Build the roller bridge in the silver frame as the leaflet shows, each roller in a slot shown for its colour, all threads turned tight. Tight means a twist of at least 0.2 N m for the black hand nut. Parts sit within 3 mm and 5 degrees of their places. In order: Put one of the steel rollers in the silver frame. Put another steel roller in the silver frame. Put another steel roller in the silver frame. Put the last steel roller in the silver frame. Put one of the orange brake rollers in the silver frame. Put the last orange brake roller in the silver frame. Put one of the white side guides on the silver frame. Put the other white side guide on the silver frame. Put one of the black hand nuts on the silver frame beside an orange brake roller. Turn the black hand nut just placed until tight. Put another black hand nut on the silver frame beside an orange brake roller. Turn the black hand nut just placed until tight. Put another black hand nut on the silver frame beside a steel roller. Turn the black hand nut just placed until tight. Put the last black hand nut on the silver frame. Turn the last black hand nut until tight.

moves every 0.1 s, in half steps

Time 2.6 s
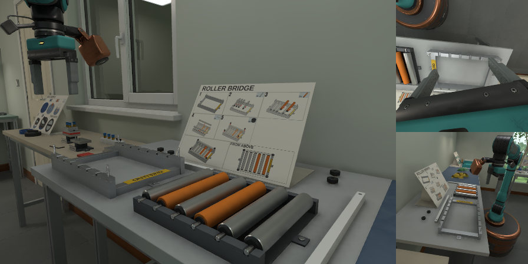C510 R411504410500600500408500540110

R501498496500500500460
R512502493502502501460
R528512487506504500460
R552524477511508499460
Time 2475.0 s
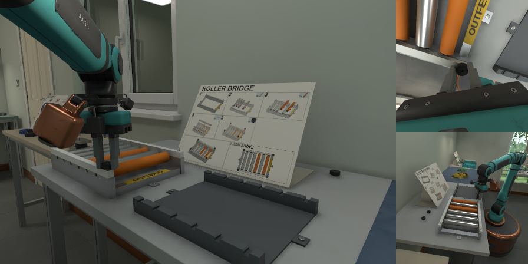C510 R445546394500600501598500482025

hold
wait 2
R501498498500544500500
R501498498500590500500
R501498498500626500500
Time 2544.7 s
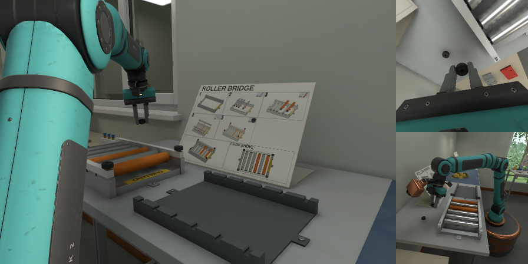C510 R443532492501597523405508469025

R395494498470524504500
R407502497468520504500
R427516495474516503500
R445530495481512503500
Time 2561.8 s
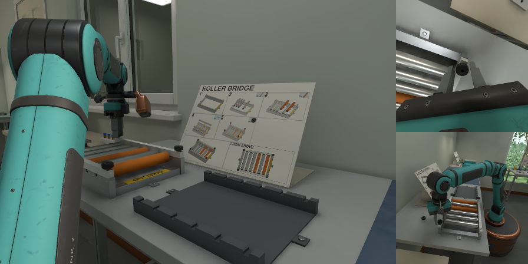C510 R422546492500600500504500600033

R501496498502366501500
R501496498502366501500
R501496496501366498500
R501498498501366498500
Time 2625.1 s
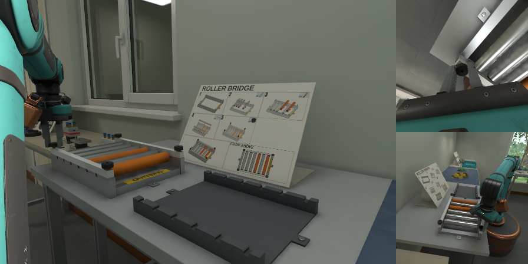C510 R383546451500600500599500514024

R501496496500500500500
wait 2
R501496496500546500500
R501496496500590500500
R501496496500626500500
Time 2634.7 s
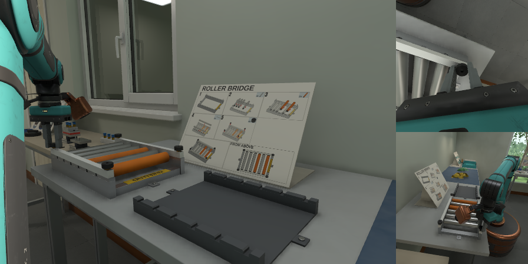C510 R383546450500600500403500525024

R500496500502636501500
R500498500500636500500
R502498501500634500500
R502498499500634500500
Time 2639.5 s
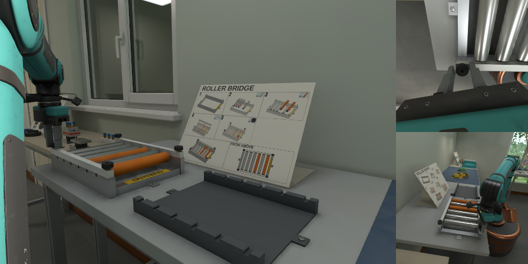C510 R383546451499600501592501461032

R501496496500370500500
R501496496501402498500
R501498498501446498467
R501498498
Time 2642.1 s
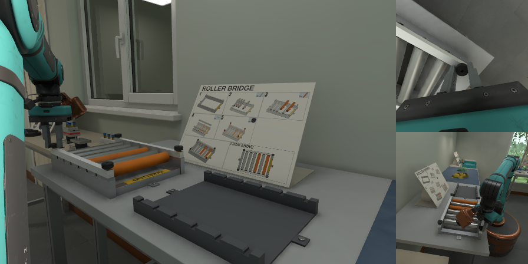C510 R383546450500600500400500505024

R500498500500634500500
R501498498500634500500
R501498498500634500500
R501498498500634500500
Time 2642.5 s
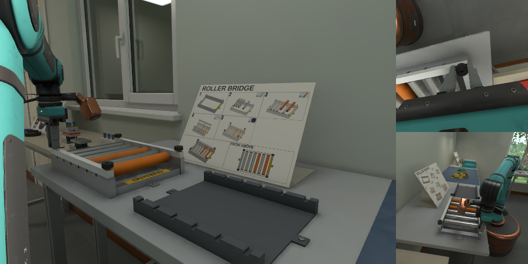C510 R383546450500600500434500575024

R501498498500634500500
R501498498500634500500
R501498498500636500500
R502498499500636500500
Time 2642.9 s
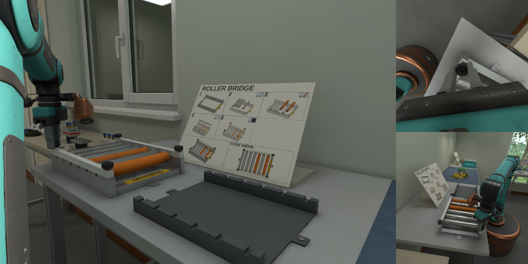C510 R383546451500600500509500600024

R502498499500636500500
R501496498500500500500
hold
hold
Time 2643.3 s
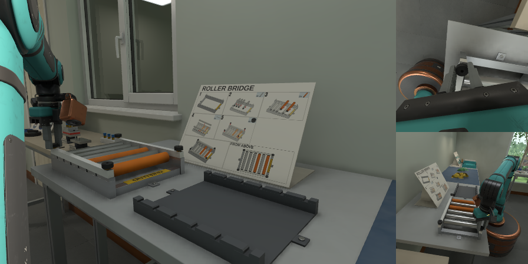C510 R383546451500600500526500597025

hold
R503496497
hold
R503496497502502501500
R503496497500510500500
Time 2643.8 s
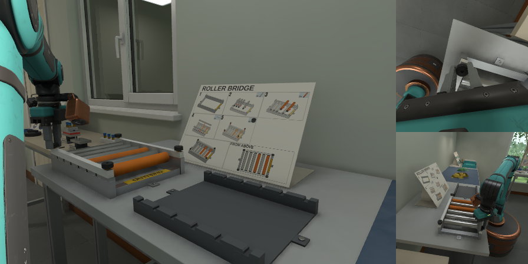C510 R383546451500600500520500598024

R503496497500518500500
R503496497500524500500
R501496496500526500500
R501496496500526500500
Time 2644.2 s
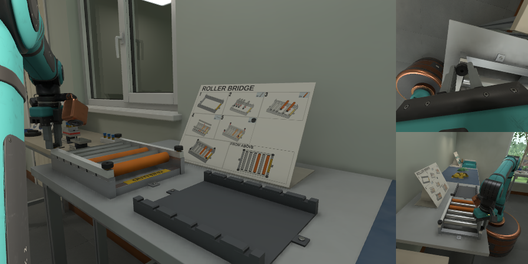C510 R383546451500600500531500595025

R501496498500520500500
hold
hold
hold
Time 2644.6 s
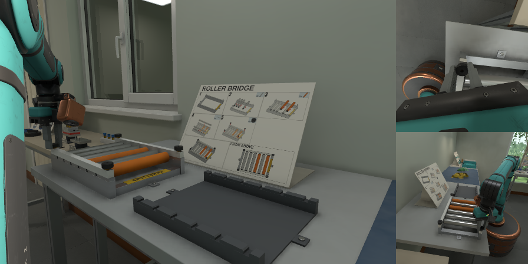C510 R383546451500600500538500592025

R501496498500510500500
R501496498500516500500
R501496498500520500500
R501496496502520501500
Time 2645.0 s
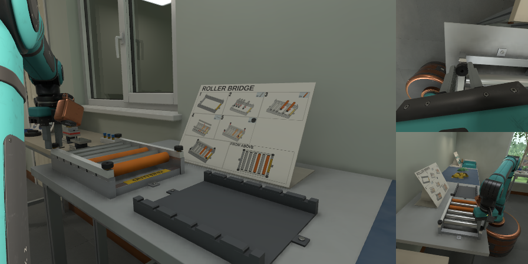C510 R383546451500600500544500590025

hold
R501496496500508500500
hold
hold
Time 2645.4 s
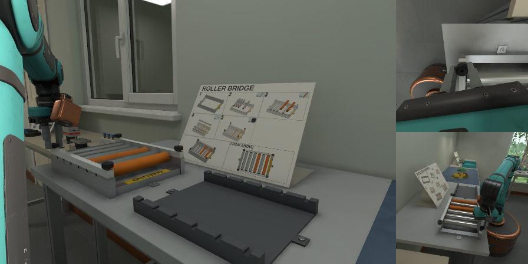C510 R383546451500600501549500587025

R501496498500502500500
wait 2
R501496498500508500500
R501496498500514500500
R501496496500520500500
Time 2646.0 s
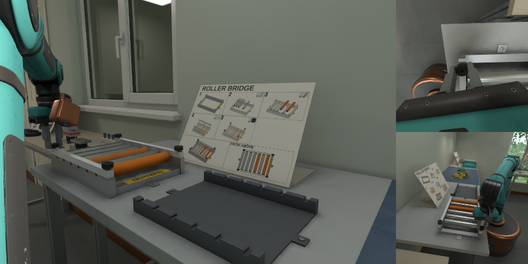C510 R383546451500600500552500585025

R501496496502520501500
hold
R501496496500508500500
hold
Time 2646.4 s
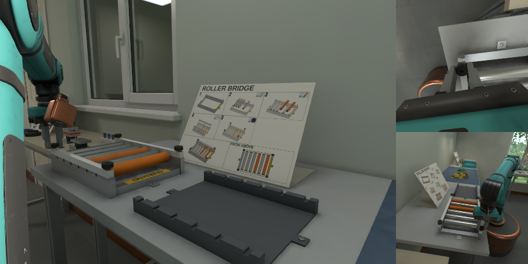C510 R383546451500600501560499580025

hold
hold
R501498498500500500510
R501498498500500500508
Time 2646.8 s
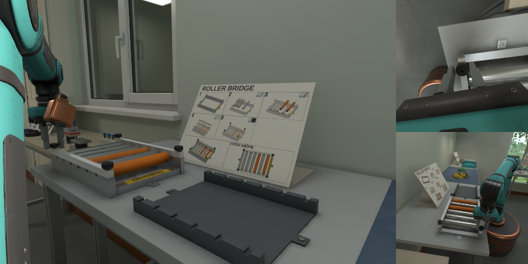C510 R383546451500600501560499580035

hold
hold
R501496496500476500500
R503496497500436500500
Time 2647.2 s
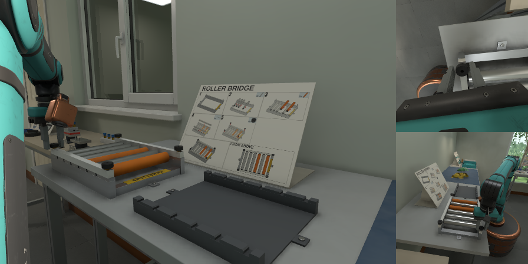C510 R383546451500600500554499584033

R503494497500396500500
R503496497500376500500
R503496497500394500500
R503496497500434500500
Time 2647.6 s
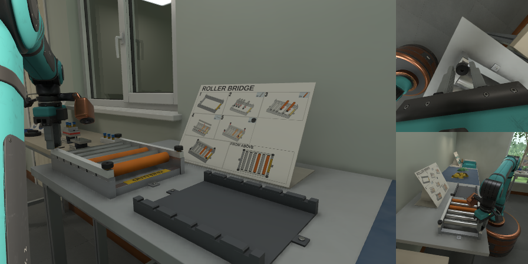C510 R384546450500600500492500600033

R501496498500474500467
R501496498502494501500
hold
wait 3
R501496496500508500500
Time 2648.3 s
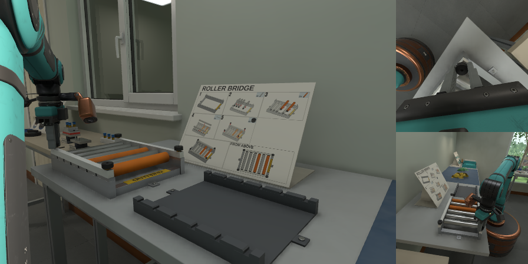C510 R384546451500600500486500599025

R501496496500516500500
R501496496500524500500
R501496496500526500500
R501496496500526500500
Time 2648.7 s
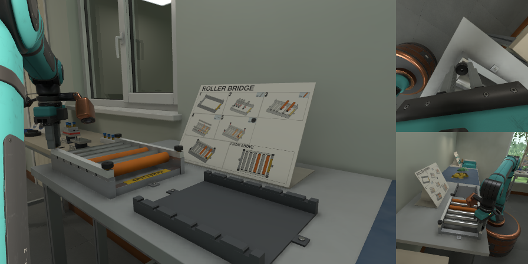C510 R384546451500600501496499600025

R501496496500524500500
hold
hold
R501498496500504500500
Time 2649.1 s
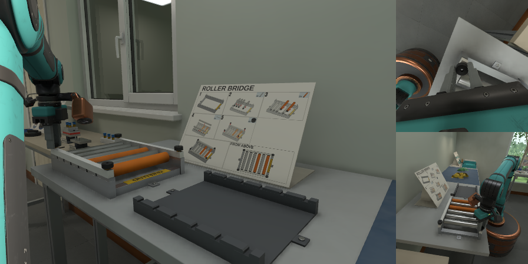C510 R384546451500600501506499600025

hold
hold
R503498497500508500500
R503498497500514500500
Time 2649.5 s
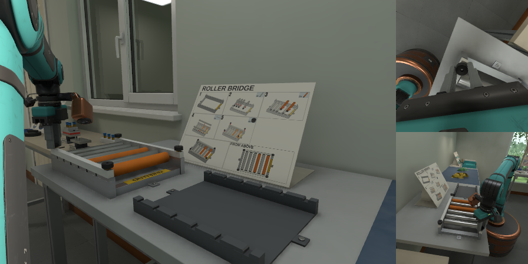C510 R384546451500600501507499600025

R501498496500520500500
R501498496500520500500
R501496498500516500500
hold
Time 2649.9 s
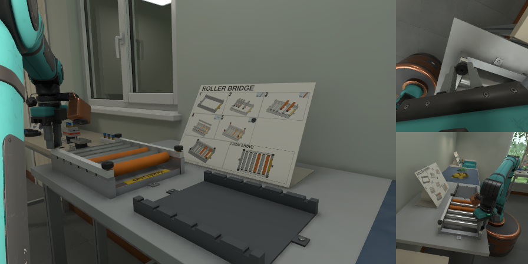C510 R384546450500600501518499598025

hold
hold
R501496498500508500500
R501496498500514500500
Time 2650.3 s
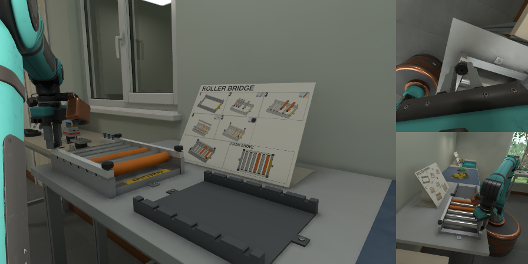C510 R384546450500600500520500598025

R501496498500520500500
R501496498500520500500
R501498498500516500500
hold
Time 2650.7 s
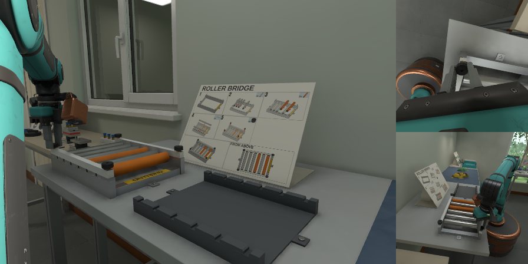C510 R384546450500600500530500596025

hold
hold
R501498498502502501510
R501498498502502501508
hold
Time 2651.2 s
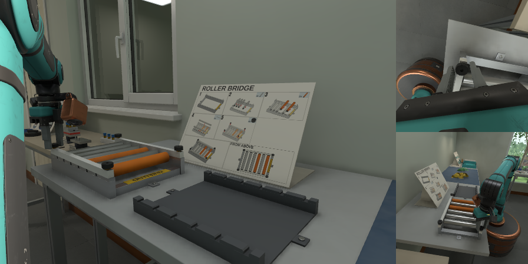C510 R384546451500600501531499595032

R503496497
hold
hold
hold
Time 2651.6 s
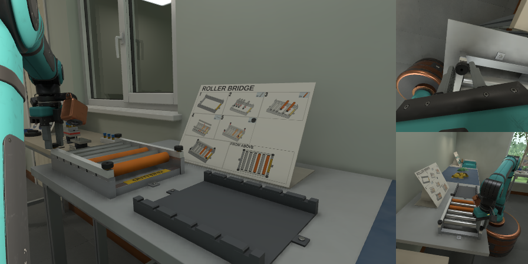C510 R384546450500600501531499595032

hold
R501478498
R499456496499500502518
R494432492505500504500
R487420486511500507500
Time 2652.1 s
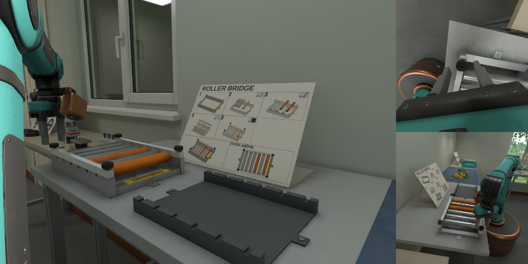C510 R383541450499600501531499595050

R477418479520500510500
R468418473527500514500
R461420467535500518500
R458418466538500521500
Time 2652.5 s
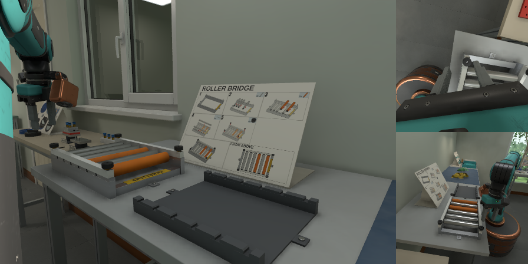C510 R378527447492599515532488594050

R460422466536500520500
R463430469531500517500
R473446476523500513500
R480460482518500509500
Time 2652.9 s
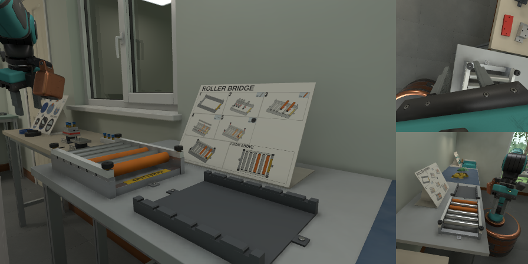C510 R372515442483593533534474590050

R491476489
hold
hold
hold
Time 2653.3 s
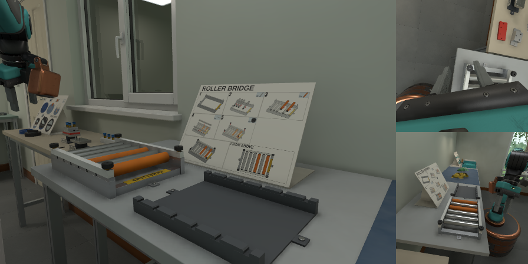C510 R371513441480591538534470589050

hold
hold
hold
hold
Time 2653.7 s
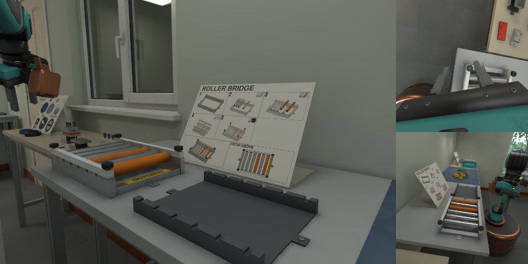C510 R371513441480591538534470589050

hold
hold
hold
hold
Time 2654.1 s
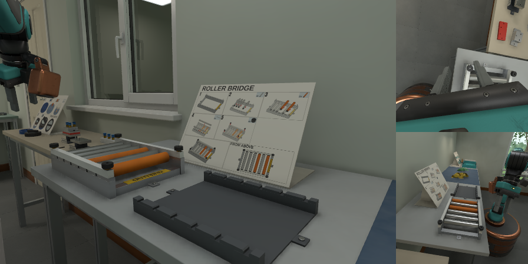C510 R371513441480591538534470589050

done
